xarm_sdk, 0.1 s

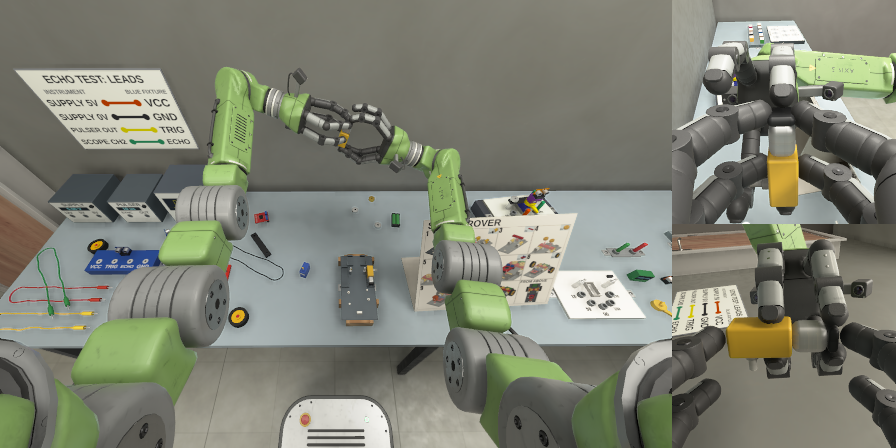R 684 -34 1240, 15 95 29, 0 -29 96, 67, tips 18 -42 147, 18 41 147, -18 50 147, -18 -50 147. L 668 -19 1258, -15 -95 -29, -99 16 0, 10, tips 18 11 146, 18 -15 146, -18 -15 146, -18 14 146. Base. Head 0 52. Camera 112 0 1605, 62 0 -79, 0 -100 0
right.set_servo_cartesian([683.9, -33.9, 1240.1, 73.3, -2.8, 171.7])
right.set_gripper_position(453)
right.move_thumb(18.4, -42.0, 146.8)
right.move_index(18.4, 41.3, 146.9)
right.move_middle(-18.4, 49.8, 146.9)
right.move_ring(-18.4, -49.8, 146.9)
left.set_servo_cartesian([668.1, -18.9, 1257.7, 179.8, -73.2, -98.8])
left.set_gripper_position(67)
left.move_thumb(18.5, 10.9, 146.4)
left.move_index(18.4, -15.0, 145.9)
left.move_middle(-18.4, -14.7, 145.9)
left.move_ring(-18.4, 14.4, 145.8)
base.move(0.0, 0.0, 0.0)
head.move(0.0, 51.7)

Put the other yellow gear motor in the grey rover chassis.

right.set_servo_cartesian([683.9, -33.8, 1240.1, 73.3, -2.8, 171.7])
right.set_gripper_position(307)
right.move_thumb(18.4, -38.0, 146.8)
right.move_index(18.4, 25.7, 146.0)
right.move_middle(-18.4, 49.9, 146.1)
right.move_ring(-18.4, -49.9, 146.1)
left.set_servo_cartesian([668.1, -18.8, 1257.8, 179.8, -73.2, -98.8])
left.set_gripper_position(0)
left.move_thumb(18.4, -5.7, 138.0)
left.move_index(18.4, 9.5, 133.4)
left.move_middle(-18.4, 8.5, 134.7)
left.move_ring(-18.4, -7.6, 135.5)
base.move(0.2, 0.0, 0.0)
